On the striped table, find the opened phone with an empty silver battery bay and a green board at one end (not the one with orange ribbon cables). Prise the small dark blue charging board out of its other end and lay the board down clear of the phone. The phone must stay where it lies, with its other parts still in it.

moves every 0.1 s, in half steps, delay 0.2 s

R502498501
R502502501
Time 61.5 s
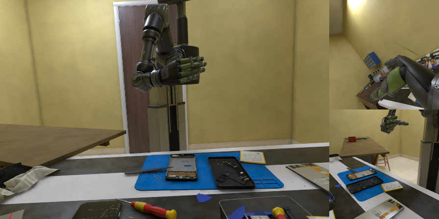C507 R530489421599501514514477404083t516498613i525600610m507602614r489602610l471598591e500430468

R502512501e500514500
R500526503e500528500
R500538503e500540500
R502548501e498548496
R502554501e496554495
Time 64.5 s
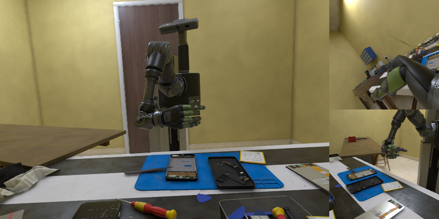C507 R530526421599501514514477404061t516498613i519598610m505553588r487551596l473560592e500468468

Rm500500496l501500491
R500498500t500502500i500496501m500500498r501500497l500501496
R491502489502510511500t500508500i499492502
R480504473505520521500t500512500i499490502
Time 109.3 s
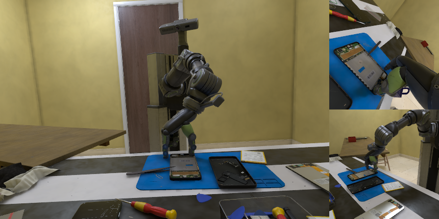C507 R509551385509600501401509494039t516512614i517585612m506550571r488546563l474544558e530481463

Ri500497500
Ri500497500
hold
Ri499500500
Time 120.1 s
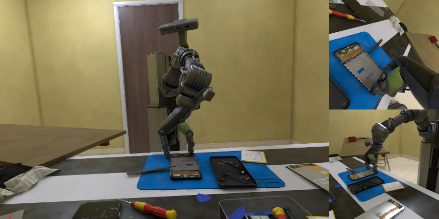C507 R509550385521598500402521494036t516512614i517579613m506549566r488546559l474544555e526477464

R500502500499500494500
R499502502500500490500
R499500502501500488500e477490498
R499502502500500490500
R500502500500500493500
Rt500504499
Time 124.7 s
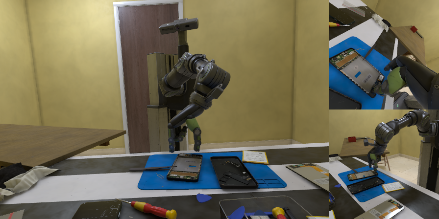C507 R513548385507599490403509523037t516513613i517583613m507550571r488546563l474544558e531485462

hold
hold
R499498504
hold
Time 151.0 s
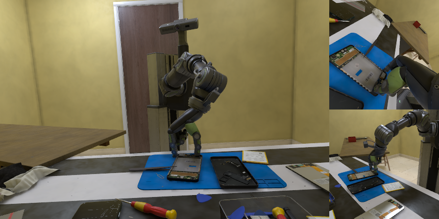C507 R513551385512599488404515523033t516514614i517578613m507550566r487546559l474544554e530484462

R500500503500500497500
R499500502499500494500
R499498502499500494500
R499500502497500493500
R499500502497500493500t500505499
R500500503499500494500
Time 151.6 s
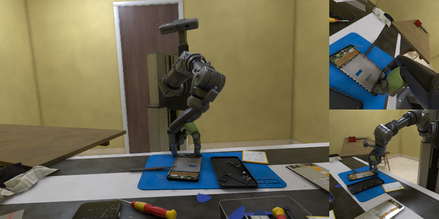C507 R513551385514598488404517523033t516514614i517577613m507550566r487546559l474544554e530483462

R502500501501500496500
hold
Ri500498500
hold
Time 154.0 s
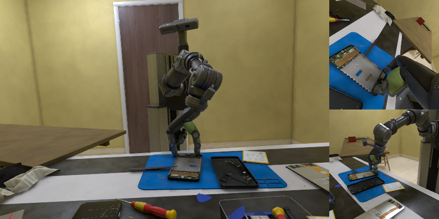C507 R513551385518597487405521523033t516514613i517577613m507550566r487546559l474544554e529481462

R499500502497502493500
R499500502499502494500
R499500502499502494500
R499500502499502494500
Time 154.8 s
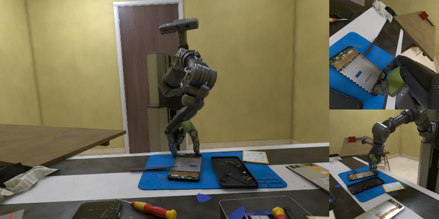C507 R513550385524596485407527525033t516514613i517577613m507550566r487546559l474544554e527479463

Rt501505500
hold
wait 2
R499502502498502496500
R499500502497504493500
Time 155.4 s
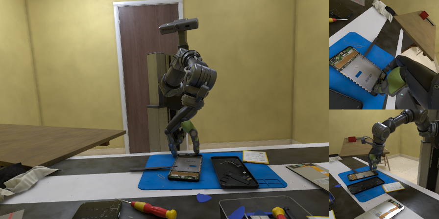C507 R513550385524596484407527525033t516514614i517577613m507550566r487546559l474544554e527479463

R499500502499504492500
R500502500500504493500
R500502500499504494500
R502502501498504496500i500498500
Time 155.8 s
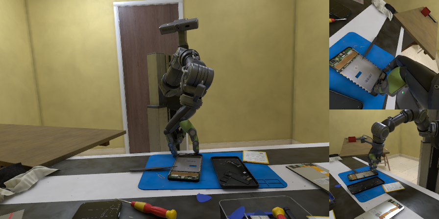C507 R513550385527595483409531527033t516514614i517577613m507550566r487546559l474544554e526478463

hold
R502502501
hold
Rt500505499
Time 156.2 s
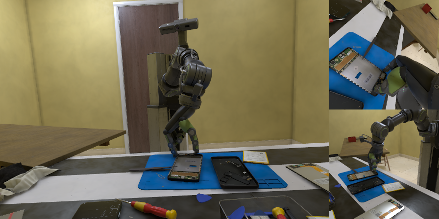C507 R513550385529594481410533528032t516514614i517577613m507550566r487546559l474544554e525477463

Ri500499500
hold
hold
hold
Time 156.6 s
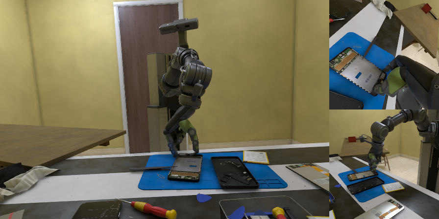C507 R513550385529594481410533528032t516514613i517577613m507550566r487546559l474544554e525478463

hold
hold
hold
hold
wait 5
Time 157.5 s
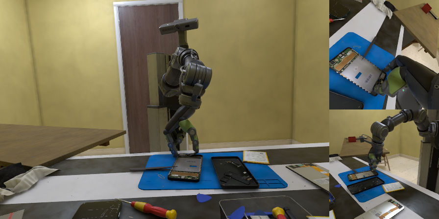C507 R513550385529594481410533528032t516515613i517576613m507550566r487546559l474544554e525478463

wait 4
R499502502500502497500
R499502502500504497500
R500502500499504494500
R500502500498504496500
R500502500498506496500
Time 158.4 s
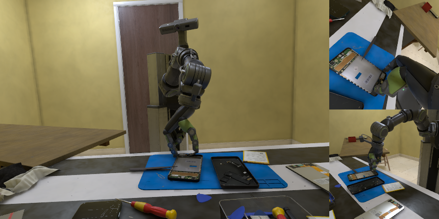C507 R513550385529594481411534529032t516514613i518576613m507550566r487546559l474544554e525477463

R500502500500506497500
hold
hold
hold
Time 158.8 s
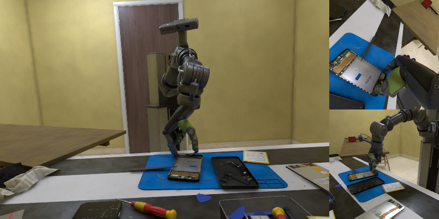C507 R513549385531593479413536532032t515515613i518576613m507550566r487546559l474544554e524477463

hold
R502502501500502497500
R500502500500504497500
R500502500500506497500
hold
R500502500498504499500
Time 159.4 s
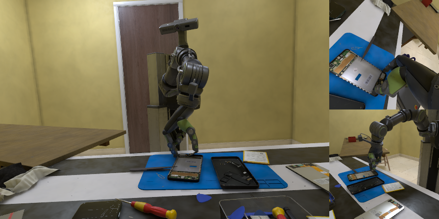C507 R513549385531592478413537533032t515515613i518576613m507550566r487546559l474544554e524477463

R500502500498506499500
hold
R500502500501502498500t502504500
hold
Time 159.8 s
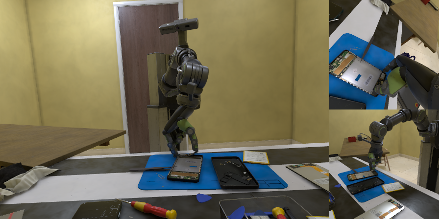C507 R513549384531592477415538536032t515515613i518575613m507550566r487546559l474544554e524477463

hold
hold
hold
hold
hold
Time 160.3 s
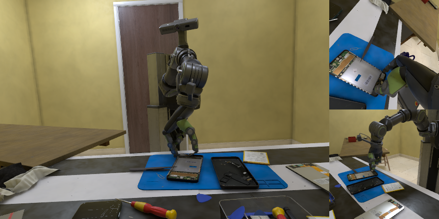C507 R513549384531592477415538537032t515514613i518575613m507550566r487546559l474544554e523478462

hold
hold
hold
hold
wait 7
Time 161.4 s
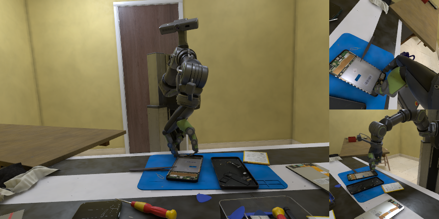C507 R513549384531592477415538537031t515514613i518575613m507550566r487546559l474544554e523478462

hold
hold
hold
hold
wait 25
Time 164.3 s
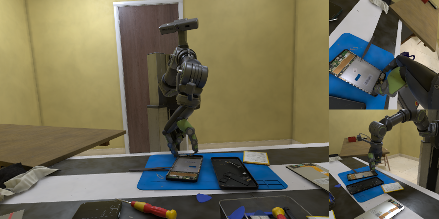C507 R513549384531592477415538537031t516515613i518575613m507550566r487546559l474544554e523478462

hold
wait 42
R499502502500500497500
R499502502496500495500
R499500502497500493500
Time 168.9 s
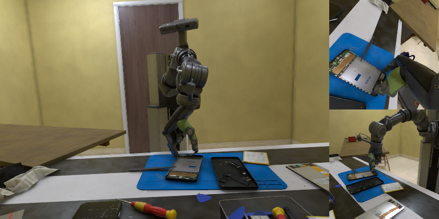C507 R513549384531592477415538537031t516515613i518575613m507550566r487546559l474544554e523478462

R502500501497500493500
R500500500497500493500
R502502501496500495500
R502502501498500496500t500508500i500496500
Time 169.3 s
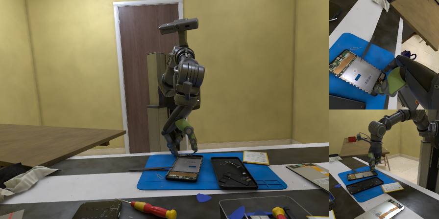C507 R512549384535590475417542536031t516515613i518575613m507550566r487546559l474544554e522476463

R502502501
hold
hold
hold
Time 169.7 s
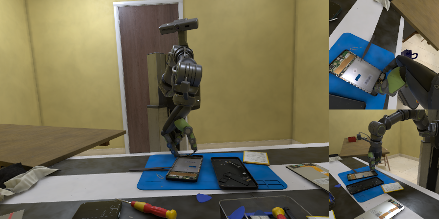C507 R512549384537589474418544536030t516516614i518574613m507550566r487546559l474544554e521475463

hold
hold
hold
hold
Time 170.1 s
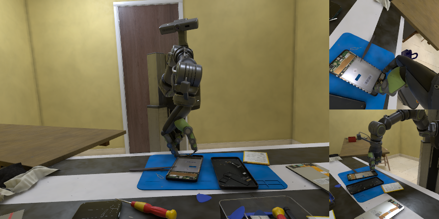C507 R512549384537589474418544536029t516516614i518573613m507550566r487546559l474544554e521475463

hold
R500502500500502500500i500498500
R500502500500504500500
R500502500500506500500
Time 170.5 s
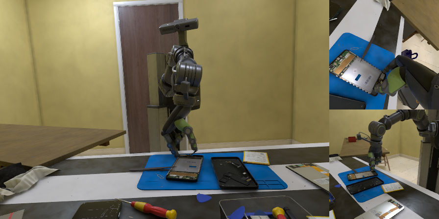C507 R512549384537589474418544536029t516516614i518573613m507550566r487546559l474544554e521475463

R500502500500508500500t501507499
R500502500500508500500l500500501
R500502500500506500500
hold
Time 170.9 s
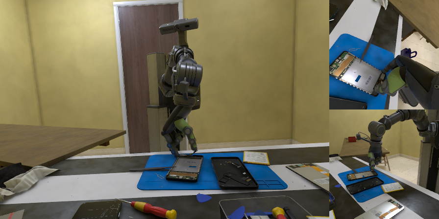C507 R512549384536589473419544539029t515516614i518573613m507550566r487546559l474544554e522476463

Rm500500501
hold
hold
hold
R500502500500504500500
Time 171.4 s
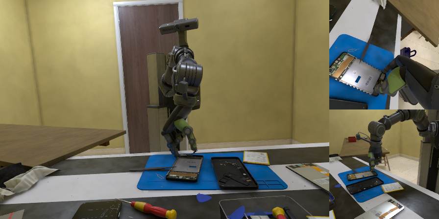C507 R512549384535589472420544541029t515516614i518573613m507550567r487546559l474544555e522476463

R500502500500506500500
R500502500500508500500
R500502500498508499500
R500502500498508499500t501508499i500497500
R501500498500508500500t500504500i499505500m500500504r500501503l500501502
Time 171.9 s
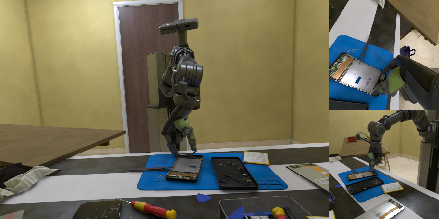C507 R512549384534589471421544543029t515516613i518573613m507550567r487546559l474544555e522477463

Ri499506500
Ri499507500l500500501
Ri499507500r500499502l500499502
Ri499507500
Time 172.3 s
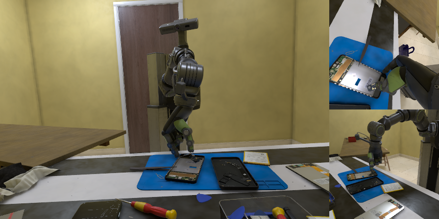C507 R512549384533589469424544547020t516524613i518572613m507550570r487547561l474545556e522477462

Ri499507500
Ri499507500
Ri499507500
hold
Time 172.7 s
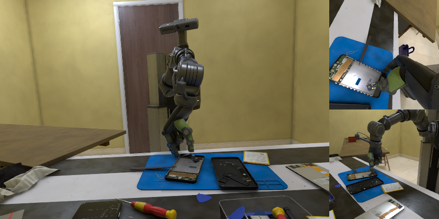C507 R512549384533589469424544547021t516524613i518574613m507550571r488546563l474544558e522477462

Ri499507499
hold
R499504502
hold
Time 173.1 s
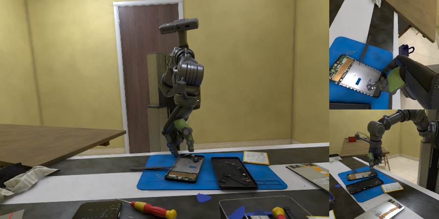C507 R512549384533589469424544547022t516524613i517575613m507550571r487546563l474544558e522477462

Ri499508499
hold
hold
hold
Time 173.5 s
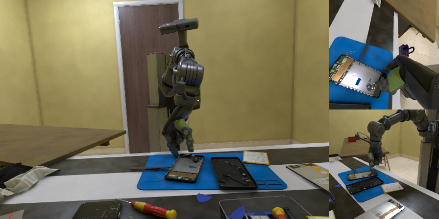C507 R512549384533589469424544547021t516524613i518574613m507550571r487546563l474544558e522477462

hold
R500502500i499509499
R500498500
R500490500
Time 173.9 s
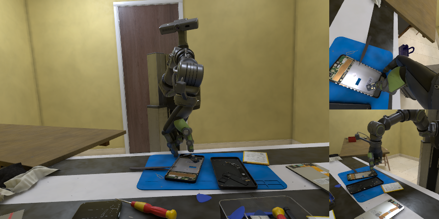C507 R512549384532589469424544547022t516524613i517575613m507550571r487546563l474544558e522477462

R499480502
R500472503498498499500i500503500
R506476499500488503500i500498500
R509486494501478508500i500496500
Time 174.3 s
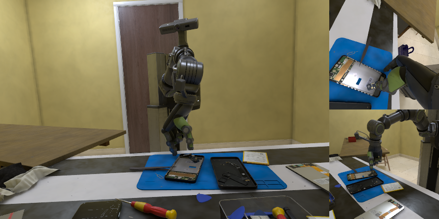C507 R512548384533589469424544548024t516524613i517579613m507550571r487546563l474544558e522477462

R510492493504472512500
R510492493504470512500i500498500
R510492493504470512500
R509492491502470511500
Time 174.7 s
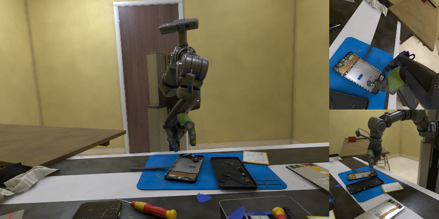C507 R514544383532592476415539536022t516524613i517576613m507550571r487546563l474544558e523477463

R507494493504470512500
R509494494505470511500
R512496494505470511500
R512496494502470511500
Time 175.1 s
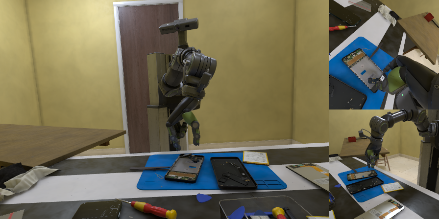C507 R515543381528595485406530517022t516524613i517576613m507550571r487546563l474544558e525479462

R510498493502470511500
R509498494502470511500
R509500494504470512500
R510500493504472512500
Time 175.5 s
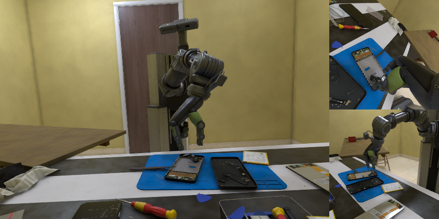C507 R517543379523597493403523497022t516524613i517576613m507550571r487546563l474544558e527480462

R510500493502472511500
R510500493503470510500
R511500495505470511500
R511500495503472510500
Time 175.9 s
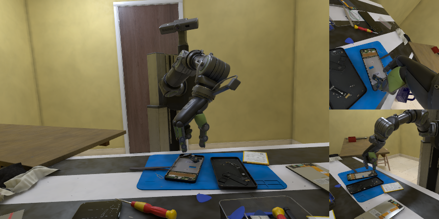C507 R519544377515599500404515477022t516524613i517576613m507550571r487546563l474544558e529481462

R507500497500482507500
hold
hold
R499496502500500500500
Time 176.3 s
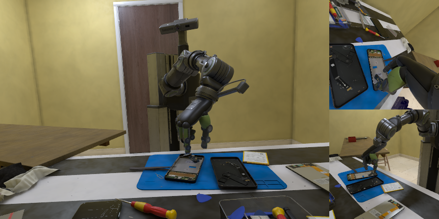C507 R520544376509600504408510462022t516524613i517576613m507550571r487546563l474544558e530481463

hold
R500498503
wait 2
R500498503
hold
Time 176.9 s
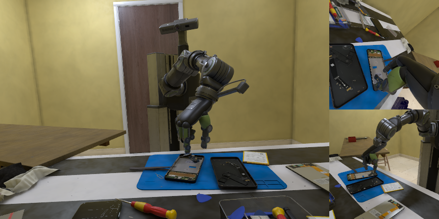C507 R520544376509600504408510462022t516524613i517576613m507550571r487546563l474544558e530481463

hold
Rt500499500i500501500
Rt500494501i500508499
R500498503t500485501i500515498
Rt500480501i500518498
Rt501483500i500514498
Ri500509498
Rt500492499i500507498
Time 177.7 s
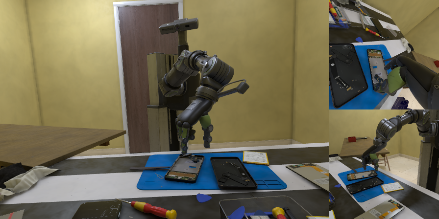C507 R520544377509600504408510462041t516512614i517589612m507550571r487546563l474544558e531481463

hold
hold
R498500503500502500500t499505499i499494501
R496502502t500509497i500489497
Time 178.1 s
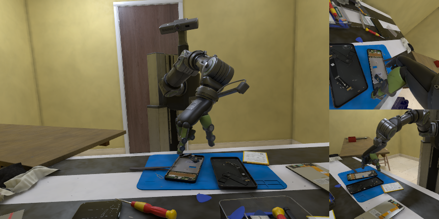C507 R520544376509600504408510462058t517500614i517599609m507550571r487546563l474544558e531481463

R496504502500502500500t500511493
R498504503t502512487i501492490
Rt502512487i502490490
R500502503t501511490i502490492
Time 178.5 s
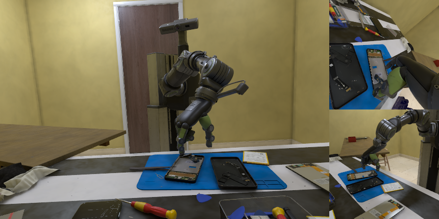C507 R520545376509600504408510463045t516508611i517589608m507550571r487546563l474544558e530482463

R502502501t501510495i502491496
R500504500t500510498i501494499
R499504502t500510499i500495500
R500504503t500507500i501495500
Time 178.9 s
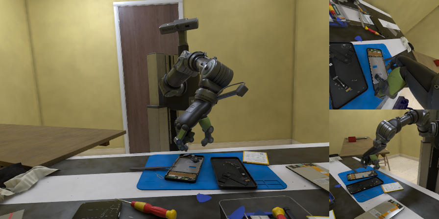C507 R520546377509600504407510463025t518522598i519577598m507550571r487546563l474544558e530482463

R500504503t500501500i501495500
R500504503t500498500
R500504503t500499500
R500504503t500499500
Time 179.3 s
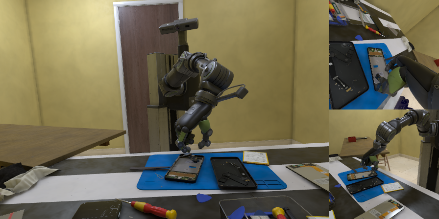C507 R520547376509600504407510463013t518531598i521571598m507550571r487546563l474544558e531483462

R500504503t500502499i500497499m500500499r500500499l500500499
R500504503t500502500i499500500m499500500r501500500l501500500
R499504502i500501500
R499504502m500500501r500500501
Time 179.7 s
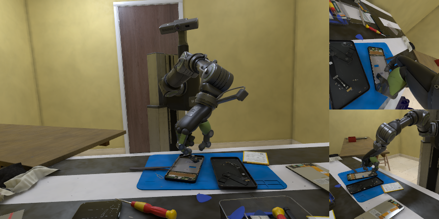C507 R520549377509600504407510463013t518530597i521569597m507550570r488546563l474544558e531483462

R499504502
R500506503l499500500
R500506503
R500504503
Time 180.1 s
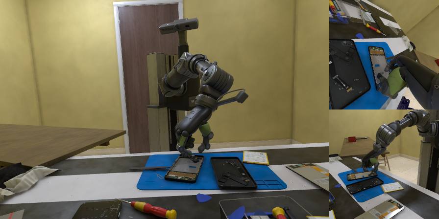C507 R520550376509600504407510463012t518532598i521570597m506550571r488546564l475544558e531484462

R500502503
hold
hold
hold
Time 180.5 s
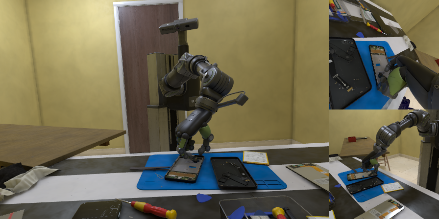C507 R520551377509600504407510463012t518532598i521570597m506550571r488546564l474544558e531484462

hold
hold
hold
R499498502
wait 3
R499500502499510502500
R498504503498518503500
R498508503499516504500
R500508503
